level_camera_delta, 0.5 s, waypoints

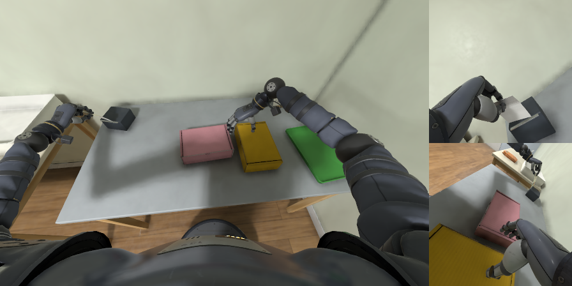R 127 512 428, 5 99 -9, -100 5 -4, 88, tips 15 -5 124, 21 99 125, 4 99 125, -13 99 122, -27 96 107. L -568 460 485, 11 71 70, -11 70 -70, 0, tips 15 -43 122, 17 -52 123, 6 -45 63, -10 -42 56, -22 -42 51. Base. Head 0 55. Camera 1392, 0 82 57, 100 0 0

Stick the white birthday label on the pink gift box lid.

R497501502500500500499t500500500i500500500m501500500r500500500l500503499 L521486499501507500500t504481492i504520489m500500500r500498499l500500500 B500500500
